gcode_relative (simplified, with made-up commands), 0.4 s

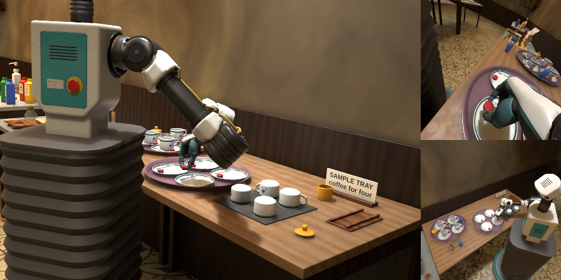R 303 -223 880, -20 15 -97, 58 81 0, 10, tips 15 30 125, 15 66 126, 7 44 67, -10 42 59, -22 40 54. Base. Camera -1174 -702 1320, 94 25 -22, 27 -96 5

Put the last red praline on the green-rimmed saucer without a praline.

G91 G1 X-0.9 Y1.1 Z-44.3 A0.1 B-0.1 C0.6 S0.0
M100 (little) 0.8 0.0 1.1
